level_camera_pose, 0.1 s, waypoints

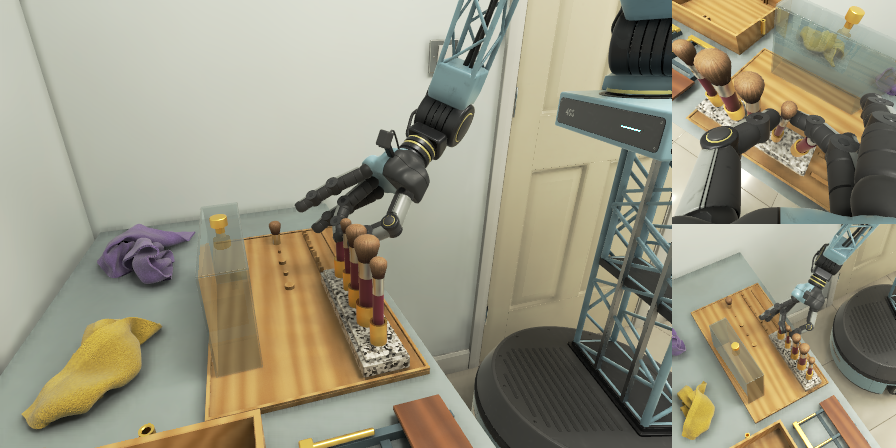R 13 278 594, -64 58 -51, -67 -11 73, 10, tips 0 -17 176, 30 101 174, 0 17 179, -30 94 177. Base. Camera 417, -2 40 92, 100 4 0
R503570398436558449433489573010t500500500i500500500m500500500r500500500 B500500500

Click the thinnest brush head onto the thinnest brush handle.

R503570398436558450433489573015t500496500m500503500
